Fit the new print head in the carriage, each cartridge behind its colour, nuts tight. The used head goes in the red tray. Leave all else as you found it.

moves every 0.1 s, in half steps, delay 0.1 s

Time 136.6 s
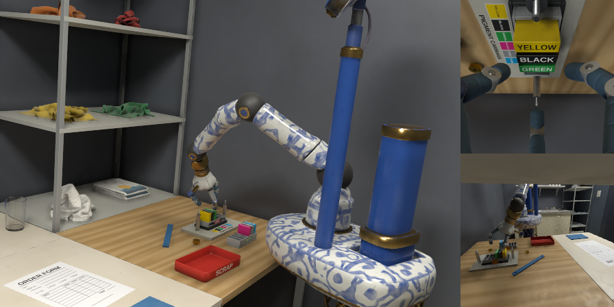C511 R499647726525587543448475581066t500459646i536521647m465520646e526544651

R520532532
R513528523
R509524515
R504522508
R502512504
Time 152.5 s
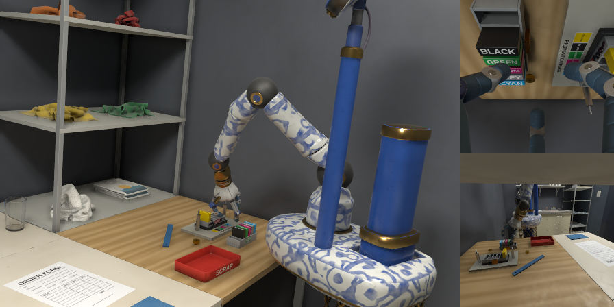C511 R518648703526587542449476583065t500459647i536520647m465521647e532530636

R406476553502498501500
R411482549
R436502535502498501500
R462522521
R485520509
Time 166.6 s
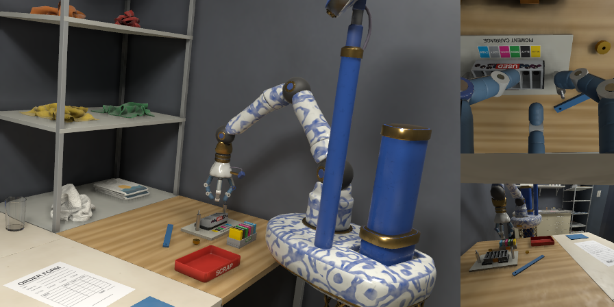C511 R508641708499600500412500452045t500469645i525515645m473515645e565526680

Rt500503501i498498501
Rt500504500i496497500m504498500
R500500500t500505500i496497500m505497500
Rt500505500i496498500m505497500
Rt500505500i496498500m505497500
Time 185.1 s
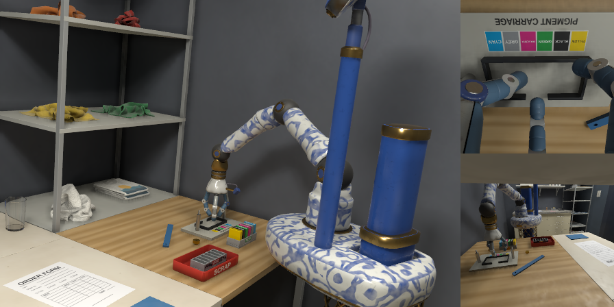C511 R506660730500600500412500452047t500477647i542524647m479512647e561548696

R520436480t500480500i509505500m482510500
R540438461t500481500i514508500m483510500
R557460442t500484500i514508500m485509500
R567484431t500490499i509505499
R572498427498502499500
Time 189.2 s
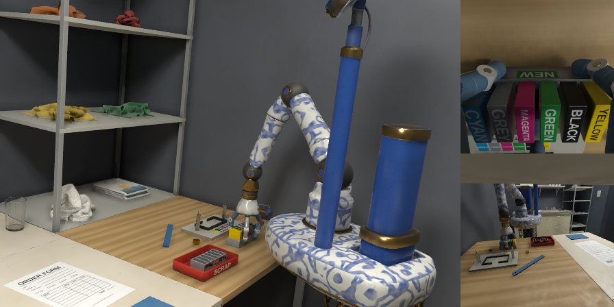C511 R537669699500600500411500453083t500455647i542524646m453527646e565531686

Rt500504499i492495499m509494500
Rt500508498i486492498m515491499
Rt500511498i486492498m517490498
R500498500t500513498i487495498m518489498
R500484500i489498498m519488497
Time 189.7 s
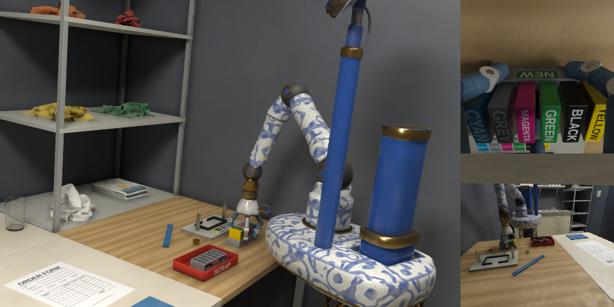C511 R537669699500600500412500453074t500458646i536518646m454527646e565531686

R500468500i490500499m517488498
R495444504t500509498
R487426513i489501498m516486497
R467428536
R447442556
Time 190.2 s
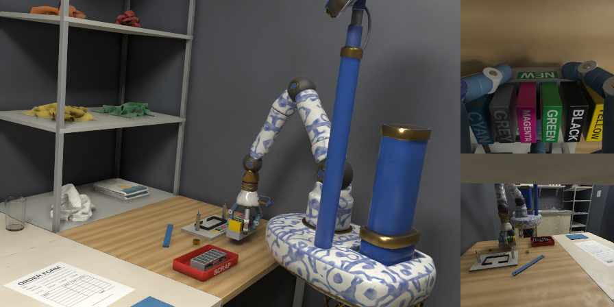C511 R535659700500600500411500453072t500461646i535518646m454527647e571525683

R431456569500498500500i490502498
R428464573i491495498m519489498
R427466574499498502500
R428468573
R430474571502498501500
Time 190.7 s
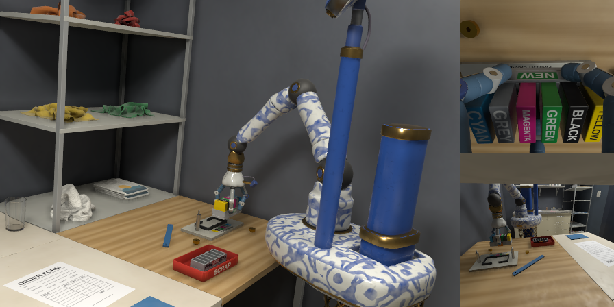C511 R517646719501600499412500452071t500461646i533516646m454528647e569532689

R436486565t500509498i491500498
R458516542
R483546518
R498556503
R503554499i490501498m517487497
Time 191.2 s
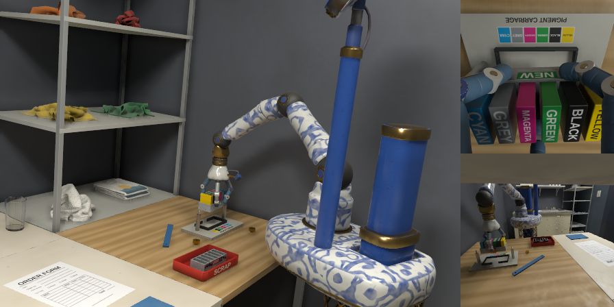C511 R506650730501600499412500452070t500461646i533515646m454528647e562544694

R503546499
R501540498
R498522499
R500506500
hold
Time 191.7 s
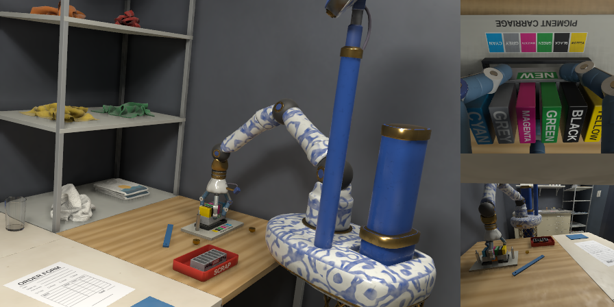C511 R506660730501600500412500452070t500461646i533516646m453527647e560548696

hold
Ri490502498m517486498
hold
hold
R501496498i493497498m520490497
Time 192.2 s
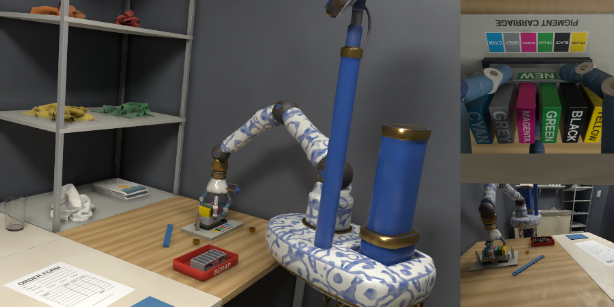C511 R506660730500600500412500452070t500461646i532517645m452527647e560548696

Re507500504
hold
hold
Ri491500498m517488498
R500500500
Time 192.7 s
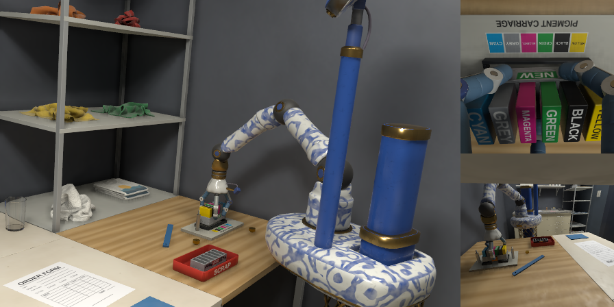C511 R506660730500600500412500452070t500462646i533515645m454528647e561548697

R499508502500502500500
R499514502500504500500
R497514501i490501498m517487498
R500508500
hold
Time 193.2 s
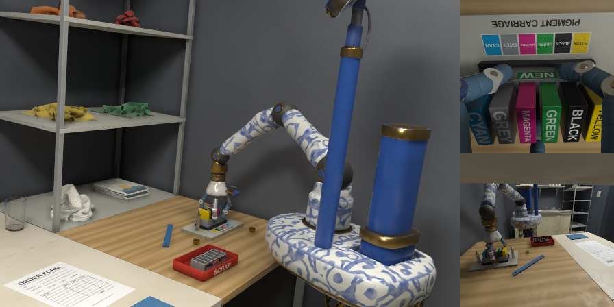C511 R506663730501600500412500453070t500462646i533515645m454527647e560550697

hold
hold
R500504500
R500512500
hold
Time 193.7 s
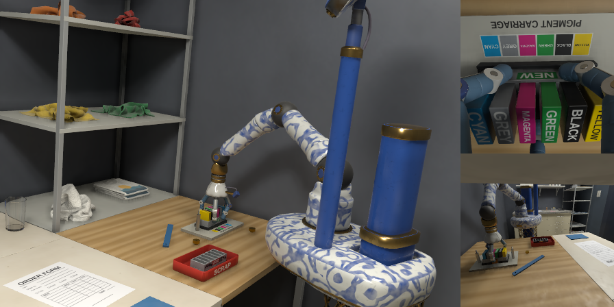C511 R506665730501600500412500453070t500462646i532515645m453527647e560551697

hold
R500500500
hold
R500502500t500506499i493500499m513490499
Rt500502500i498500500m504496500
Rt500499500i501500500m499500500
Rt500499500i501501500m499501500
Rt500498500i502502500m499501500
Rt500498500i502502500m498501500
Rt500492500i507505500m495502500
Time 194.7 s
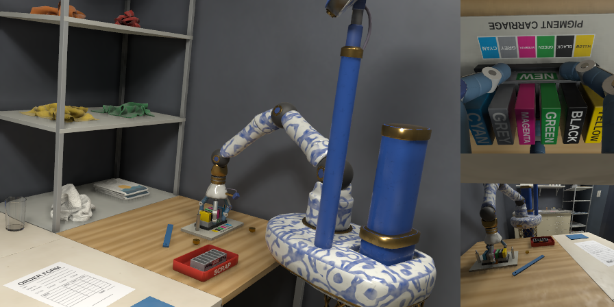C511 R506666730500600500412500453074t500459646i534516645m451529647e560552698

Rt500483500i514511501m491505500
Rt500484500m493504500
Rt500492500i508508501m497502500
R500496500m501499500
R500478500i501502500m503498500
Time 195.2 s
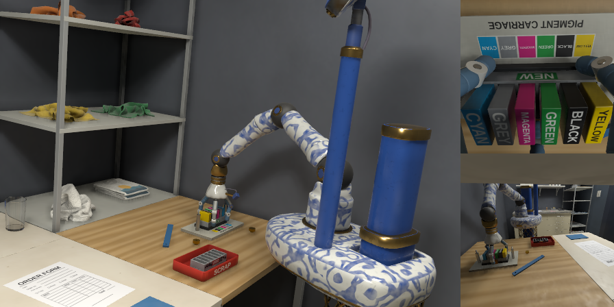C511 R506666730500600500412500453102t500443646i548527647m444533647e560552698

R500460500m504498500
R500448500m504498500
R498444499m504498500
R496446495m504497500
R489450488
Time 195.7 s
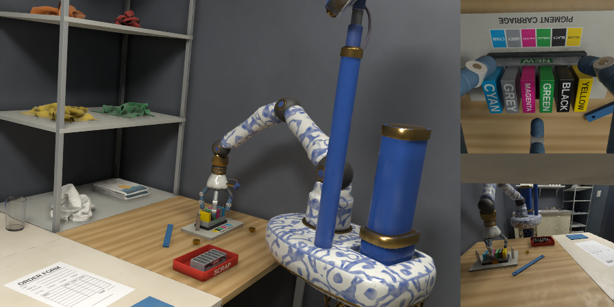C511 R506654730500600500412500453098t500444646i548528647m449530647e562546695

R466456468
R445464449
R443474448m501500500
R456482462
R477490480
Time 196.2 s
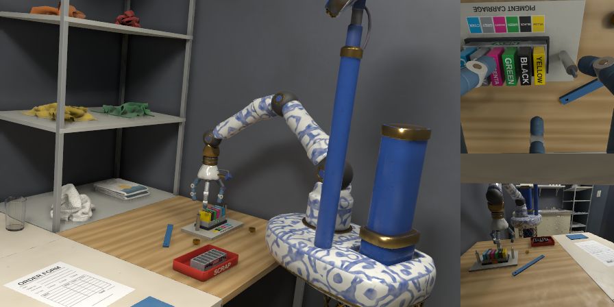C511 R496645721501600500412500453097t500444646i548528647m451528647e558540690

R493496493
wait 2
Rt500499500i501501500m499501500
Rt500493502i507504502m494504502
Rt500484502i515508501m486508501
Rt500480501i519511500m481511500
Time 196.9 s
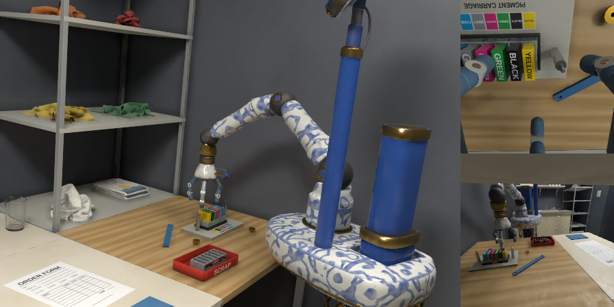C511 R494644719500600500412500453112t500436648i555532648m445532648e556540688

R500498500t500482499i516509499m484509499
Rt500489498
hold
R500500500
hold
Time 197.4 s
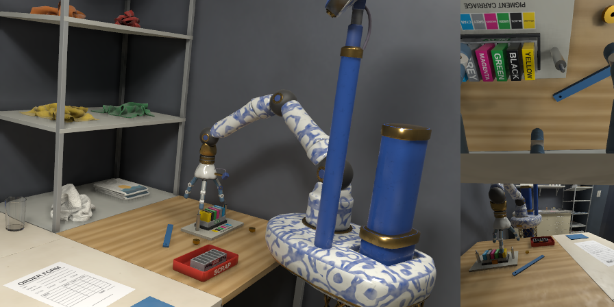C511 R494644719500600500412500453142t500418647i571541647m429541647e556540688

R491500492497500501500t500509500i495497500m505497500
R472502477490500501500t500513500i490494500m510494500
R451504458483500501500t500512500i491495499
R436506444477500502500t500508500i492495499m508495499
R426508435475500502500t500506500i491495499m508495499
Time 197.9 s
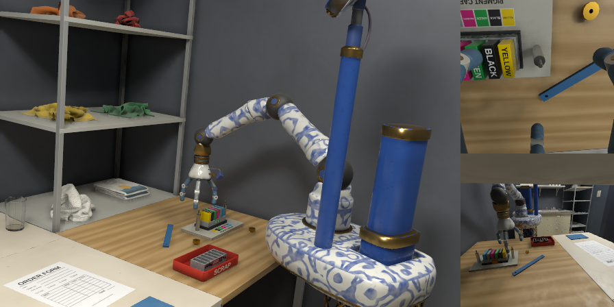C511 R487645713500600491412496454125t500431647i561535647m439536647e553543689

R424510433473502501500t500505500i490494500m509495500
R426520435473502501500t500505500i489494500m510494500
R433534442473500501500t500506500i489494500m510494500
R447554453479500503500t500507500i496497500m508495500
R465570470t500508500i496498500m504498500
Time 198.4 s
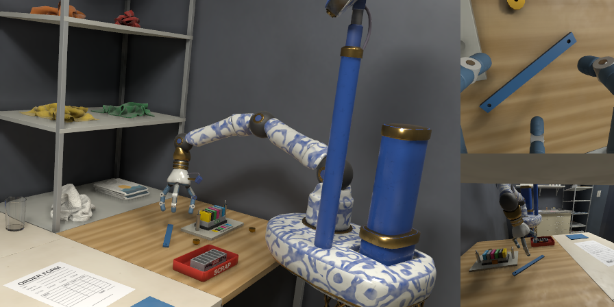C511 R468650696499595468411485456097t500440647i547527646m452527647e540561688

R482570483t500508500i498499500m503499500
R494560494t500498500i496498500m504498500
R498542499t500501500i490494499m510494499
Rt500501500i499500500m500499500
Rt500504500i502501500m498501500
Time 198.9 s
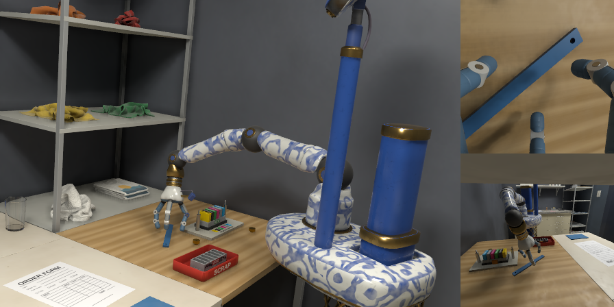C511 R464665692498594466411483457081t500446647i539523646m461523646e535575686

R502498501t500503499m495503500
Rt500502500
R502502501t500504500i494496499m506497498
R500506500t500509498i490494493m511494493
R499510502t500512494i489494493m511494493
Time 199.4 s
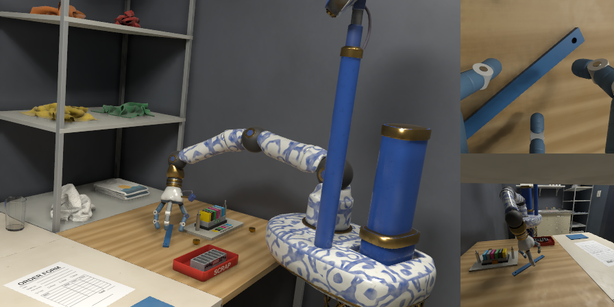C511 R464666693498594466411483457080t500450647i541523646m459523646e535574687

R499510502500498500500t500512491i490494488m510494488
R502510501t500511489i490494492m510494492
R502512501t500511491i491495494m509495494
R502512501t500508495i497498498m503498498
R501512503500498500500t500505498i497498499m503498499
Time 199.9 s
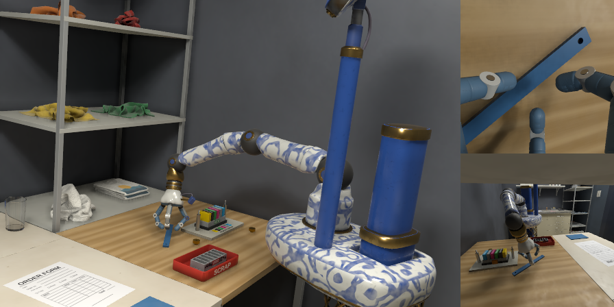C511 R464669693499594466412483456040t500471633i524514633m476514633e534577686

R501510503t500502501
R500510500t500495504i494497498m505497498
R500514500t500494503i499500500m501500500
R500522500t500502498
R500524500
